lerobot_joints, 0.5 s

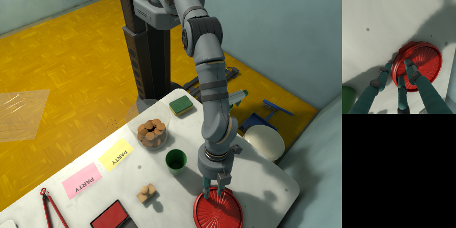R joints 23 8 82 44 -9 41 16, 715 -371 29, 29 -16 -94, 83 53 16, 40. Torso joints 773. Camera 711 -557 710, -40 36 -84, 67 74 0
{"j1.pos": 23.3, "j2.pos": 8.3, "j3.pos": 82.1, "j4.pos": 43.5, "j5.pos": -9.4, "j6.pos": 40.8, "j7.pos": 16.1, "grip.pos": 31, "t1.pos": 772.9}

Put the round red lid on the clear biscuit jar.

{"j1.pos": 23.6, "j2.pos": 7.9, "j3.pos": 83.4, "j4.pos": 41.9, "j5.pos": -9.4, "j6.pos": 40.8, "j7.pos": 16.1, "grip.pos": 23, "t1.pos": 772.8}
